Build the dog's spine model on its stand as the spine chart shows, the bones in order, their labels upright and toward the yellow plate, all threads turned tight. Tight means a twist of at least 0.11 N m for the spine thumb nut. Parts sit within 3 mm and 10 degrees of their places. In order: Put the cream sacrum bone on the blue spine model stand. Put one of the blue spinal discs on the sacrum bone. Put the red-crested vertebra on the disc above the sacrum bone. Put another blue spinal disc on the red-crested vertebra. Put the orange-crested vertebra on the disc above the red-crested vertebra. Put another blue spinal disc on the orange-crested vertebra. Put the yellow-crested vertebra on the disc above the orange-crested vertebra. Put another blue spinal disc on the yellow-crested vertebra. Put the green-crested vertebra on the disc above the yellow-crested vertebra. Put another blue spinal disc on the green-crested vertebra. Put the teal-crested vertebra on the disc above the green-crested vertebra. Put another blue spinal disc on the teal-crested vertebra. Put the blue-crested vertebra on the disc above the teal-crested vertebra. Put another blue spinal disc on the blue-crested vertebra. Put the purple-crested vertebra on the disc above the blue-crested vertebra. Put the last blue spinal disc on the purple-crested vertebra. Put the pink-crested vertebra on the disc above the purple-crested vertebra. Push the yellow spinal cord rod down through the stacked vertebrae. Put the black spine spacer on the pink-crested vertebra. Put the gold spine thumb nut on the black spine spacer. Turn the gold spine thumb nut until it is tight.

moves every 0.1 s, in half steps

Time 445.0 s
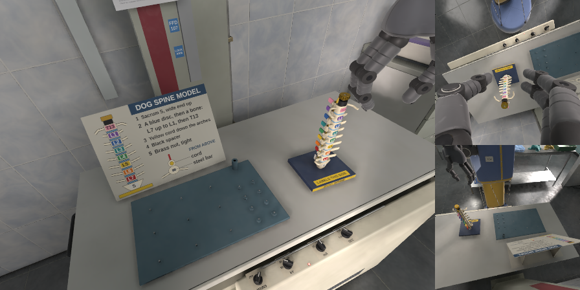C542 R575559344500600500400500503060t500458677i515541678m485540678e685463338

hold
hold
hold
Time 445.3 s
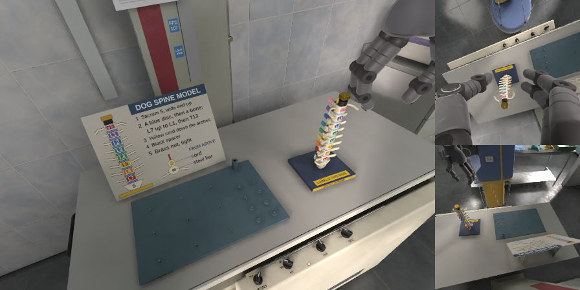C542 R575559344500600500400500503060t500458677i515541678m485540678e685463338

done
